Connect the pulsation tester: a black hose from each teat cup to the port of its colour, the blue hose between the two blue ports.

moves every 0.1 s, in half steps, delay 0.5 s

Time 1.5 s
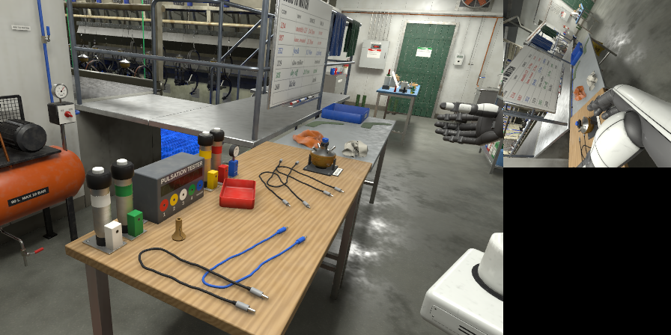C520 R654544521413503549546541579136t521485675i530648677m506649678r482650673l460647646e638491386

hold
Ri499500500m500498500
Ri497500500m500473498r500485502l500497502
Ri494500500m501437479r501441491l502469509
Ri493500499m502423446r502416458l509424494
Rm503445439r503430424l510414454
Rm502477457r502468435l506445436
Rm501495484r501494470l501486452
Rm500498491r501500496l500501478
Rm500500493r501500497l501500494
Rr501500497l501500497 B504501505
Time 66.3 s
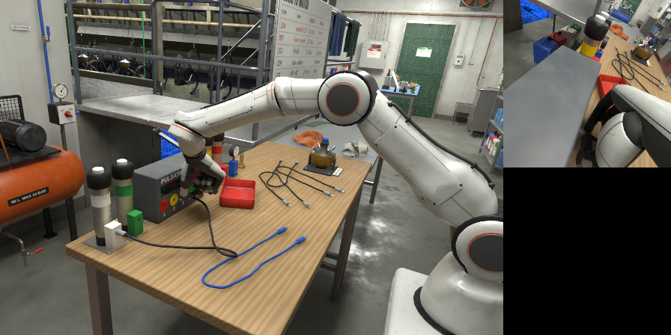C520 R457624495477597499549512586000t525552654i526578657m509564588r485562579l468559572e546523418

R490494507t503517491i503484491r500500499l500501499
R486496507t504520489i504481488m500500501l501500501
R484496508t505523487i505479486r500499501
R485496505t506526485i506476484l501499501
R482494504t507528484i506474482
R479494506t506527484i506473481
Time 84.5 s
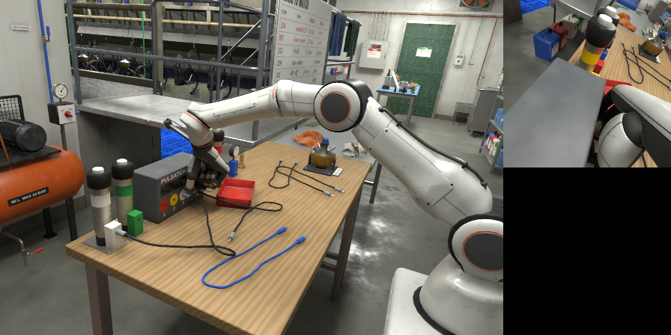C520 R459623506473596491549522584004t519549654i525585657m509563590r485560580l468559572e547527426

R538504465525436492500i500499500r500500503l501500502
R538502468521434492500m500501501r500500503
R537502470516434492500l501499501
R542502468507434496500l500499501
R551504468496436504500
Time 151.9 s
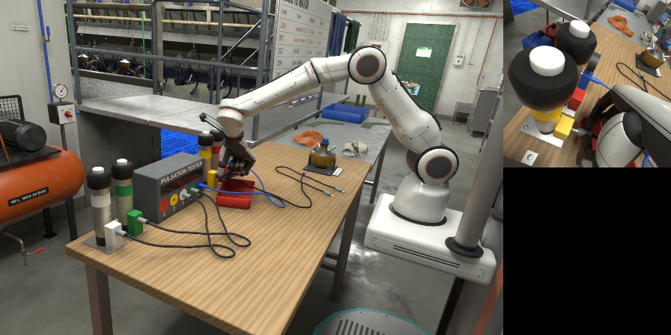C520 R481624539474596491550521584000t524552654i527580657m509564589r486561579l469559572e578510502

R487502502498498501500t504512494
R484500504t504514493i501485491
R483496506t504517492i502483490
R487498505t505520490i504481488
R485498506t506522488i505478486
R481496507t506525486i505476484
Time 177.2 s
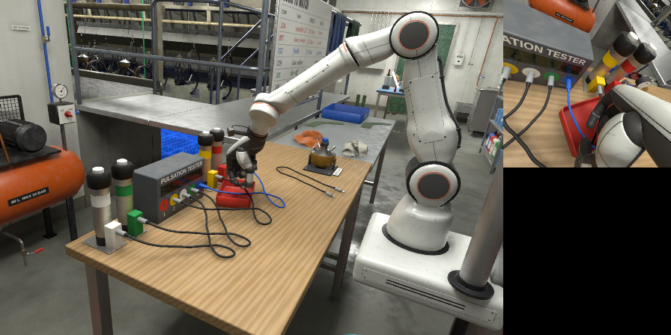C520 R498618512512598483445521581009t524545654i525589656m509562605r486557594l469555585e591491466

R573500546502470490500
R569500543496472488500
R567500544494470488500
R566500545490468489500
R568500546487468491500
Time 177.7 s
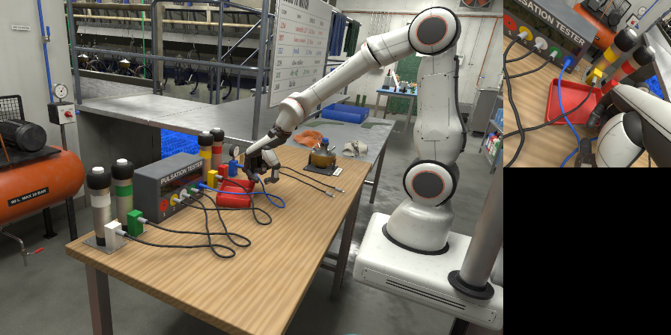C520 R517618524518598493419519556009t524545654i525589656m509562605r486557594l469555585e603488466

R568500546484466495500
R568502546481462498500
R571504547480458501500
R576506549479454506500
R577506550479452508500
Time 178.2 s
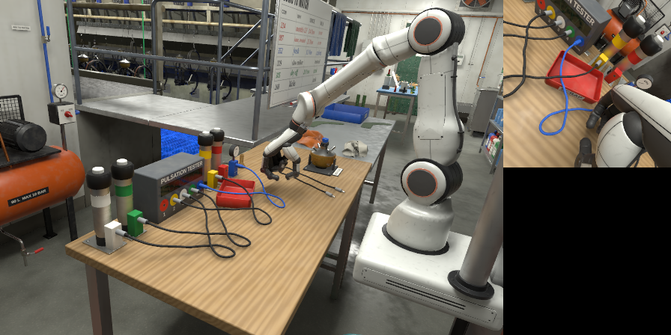C520 R536618536528596494409528530009t524545654i525589656m509562605r486557594l469555585e606488469

R583508552480450513500
R588510554479446515500
R600514559480442517500
R604518564481444516500
R597524558486456512500
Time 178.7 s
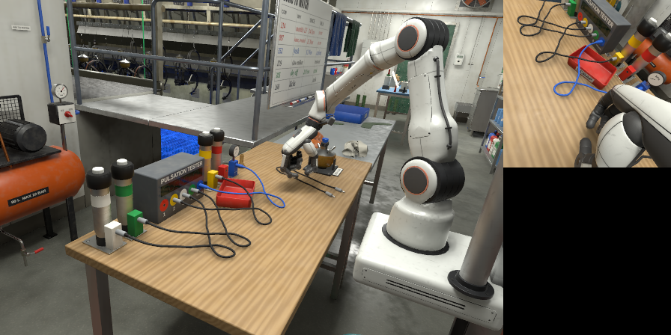C520 R555618549527596489404526489009t524545654i525589656m509562605r486557594l469555585e605492484

R584528545489470505500
R553532520494484501500
R528532502
R509522495
R503508496500498496500
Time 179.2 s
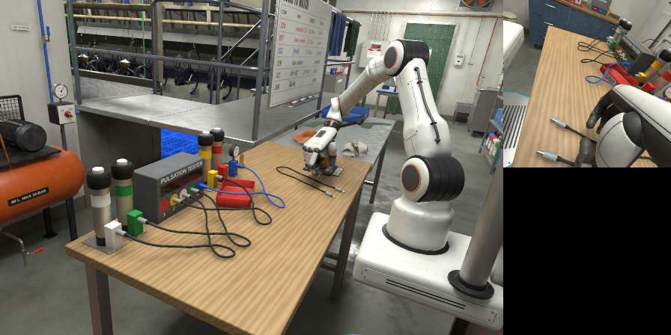C520 R579622564516598485419504441009t524545654i525589656m509562605r486557594l469555585e608504508

hold
hold
hold
hold
R500498496
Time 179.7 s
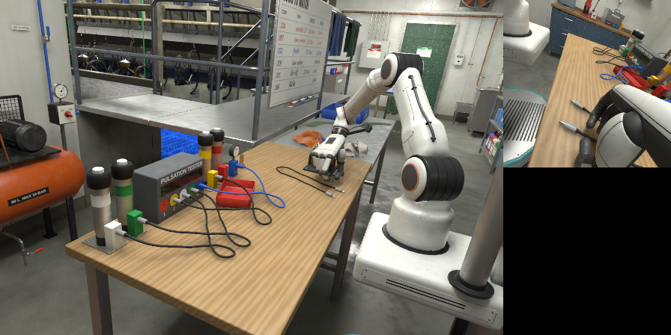C520 R589629568515597482426499433009t524545654i525589656m509562605r486557594l469555585e611513518

R499498494
hold
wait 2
R503500489500504500500
R508504480500508500500
R513508473500510500500
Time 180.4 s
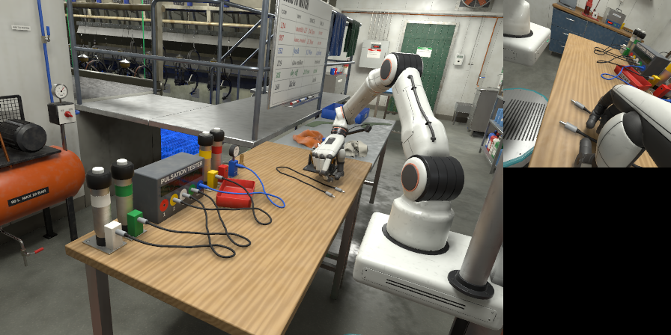C520 R589629568516597482426500433009t524545654i525589656m509562605r486557594l469555585e611513518

R514512470500512500500
R512520476
R505526484500504500500
R502526490
R501520493
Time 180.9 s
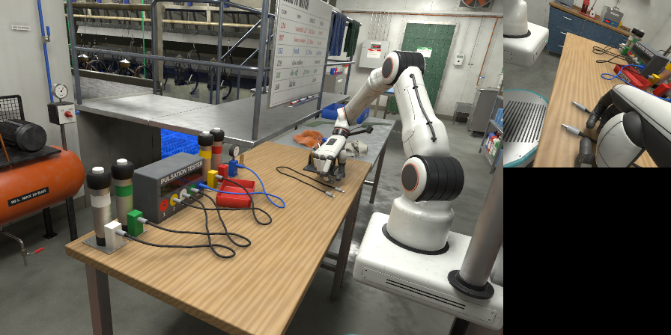C520 R590629565515597481424500435009t524545654i525589656m509562605r486557594l469555585e612512517

hold
R501502497
Rt501501500i500499500
Rt501508497i501492497m500500498r500500497l501501498
Rt502518493i503483492m500500495r500500496l501501496
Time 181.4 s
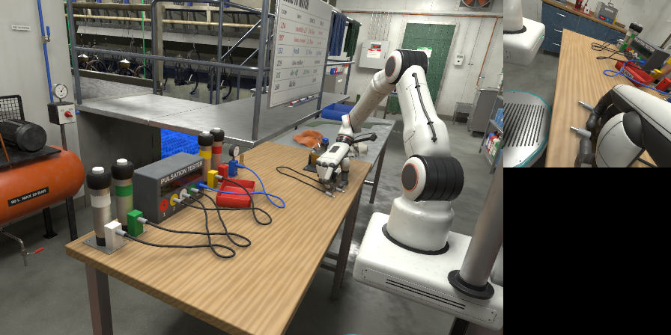C520 R592636561515597480420500440009t524545654i525589656m509562605r486557594l469555585e613511516

Rt503527487i505475486r500500496
Rt503521490i504481490m500500495r500500496l501501496
R499490498t502517493i503484493m500500496r500500496l501501496
R499480498t501512495i502487495m500500496r500501496
R501468497t501508496i502491496m500500496r500501496l500501497
R501458497t501507496i502492496m500500496r500501496l500501497
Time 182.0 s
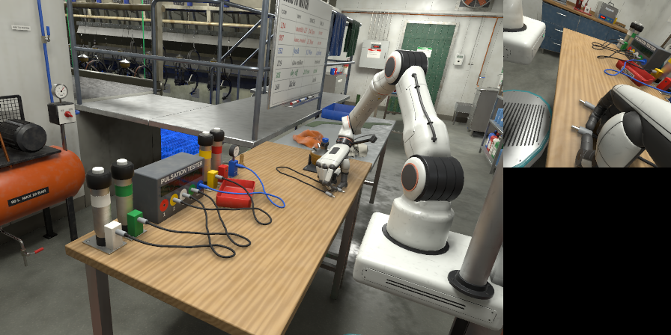C520 R592636560515597480420500439000t525553651i526581653m509562601r486557591l470556582e613511517

R501448497m500500496r500501496l500501497
R499444498t501511496i501489496m500500496r499501496l500501497
R499450498t502514494i502487494m500501497r499501497l500501497
R501464497t502517492i503484492m500501497r499502498
R502480499t503520490i504482490m500502498
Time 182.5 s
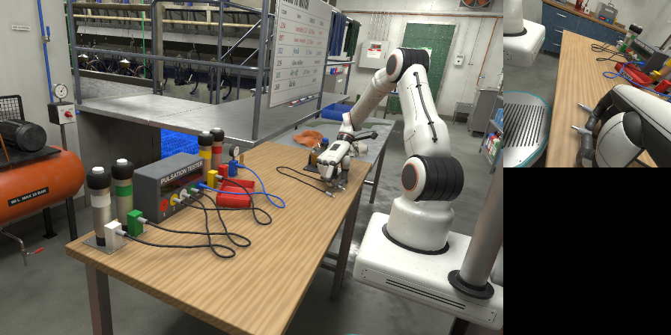C520 R592632560515597481420500439000t525554653i526581654m509562595r486558585l470558576e613510515

Rt502516492i502485492m500501498r500502498l500501499
R499498498t502511494i502489494r500502498
Rt501511495i502489495
Rr500501500
R494492496502504499500
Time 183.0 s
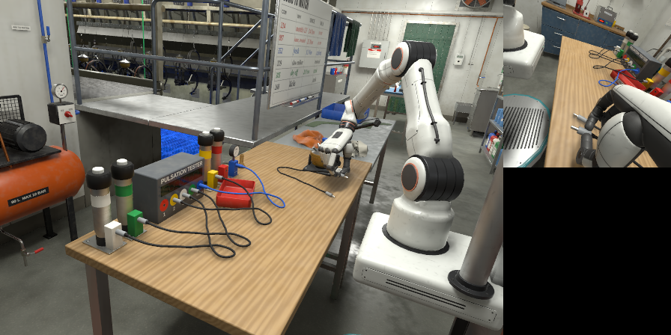C520 R592620560514597481420500439000t525554653i527581655m509563589r486560580l469559572e614505509

R479480495505510497500
R467468492508520494500
R457460491510534493500t502513493i502488493m500500501l501499501
R453454491512546492500
R447452489512556489500t502515492i503485492
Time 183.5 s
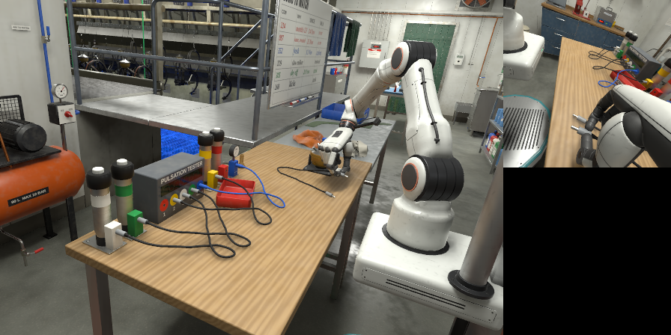C520 R592619560515597481420500440000t525554654i526581656m509564588r486561579l468560571e614505509

R443456489512560489500t503518490i504483490
R438460489513562491500t503521488i504480488
R435464488512562492500t503524486i502478486
R435468488512560494500t504527484i498477485
R431472488513560495500
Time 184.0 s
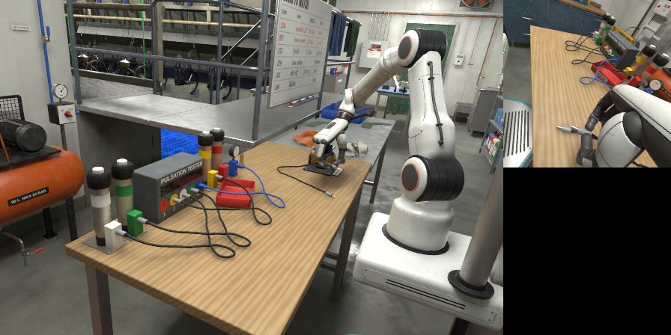C520 R582610559517597483407511466000t525554653i526581655m509564589r486562579l469560572e613497498

R430476486514558497500
R433482487513552498500t505526485
R436490490510548502500
R436494490508546503500
R435496488507544505500
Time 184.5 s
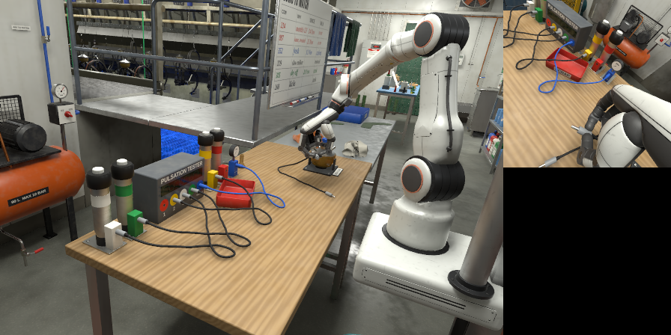C520 R565601557518597482405522523000t524554653i526581655m509564589r486562579l469559572e613489478

R435496488505542506500
R434500489502542508500
R432506490500542509500
R436514490497544508500
R437520492495546507500
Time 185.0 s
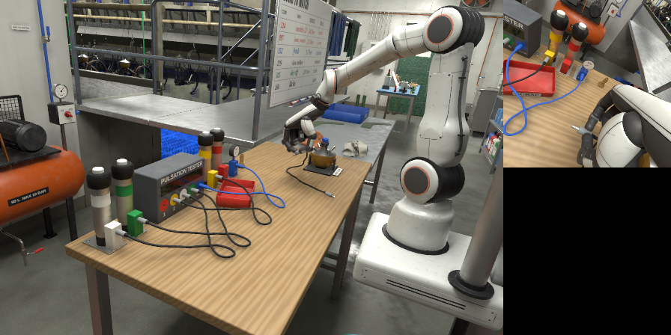C520 R546598554511598483427520565000t524554653i526581656m509564589r486562579l469559572e613487465

R443524493492546506500
R444532492491550505500
R449536492491554505500
R453542491493558504500
R454544490495560503500
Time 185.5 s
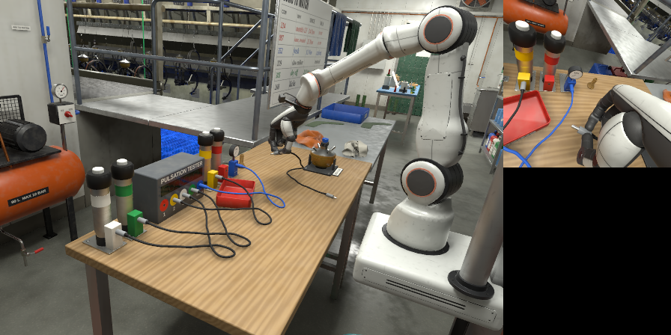C520 R528600551498598480458517589000t524554653i526581656m509564589r486562579l469559572e610487466

R454548490498562501500
R455548491501562502500
R446546496505554504500
R437540505506542504500
R443526511505522502500
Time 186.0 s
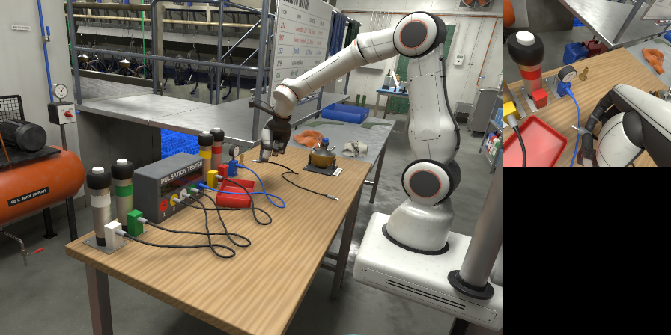C520 R513610549483596477505524597000t524554653i526581656m509564589r486562579l469559572e598490473

R456514516503508501500
R477502512
Rt506525485
Rt506522487i505479486
Rt505518490i504482490m500501498r499501498l500501499
